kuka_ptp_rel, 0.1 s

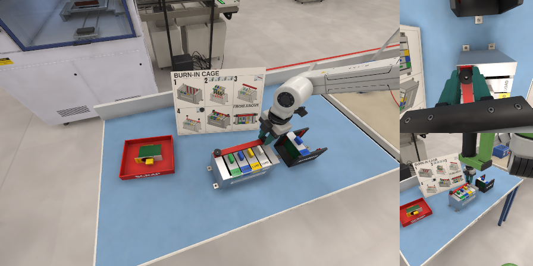R joints 61 96 -126 91 -83 54 108, 767 -174 138, 0 0 -100, -99 -12 0, 25. Torso joints 618. Base. Camera 512 173 649, 56 -17 -81, -29 -96 0

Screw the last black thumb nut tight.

PTP_REL {A1 -0.30, A2 0.41, A3 -0.60, A4 0.03, A5 0.51, A6 -0.56, A7 12.44}
GRIP(19.1)
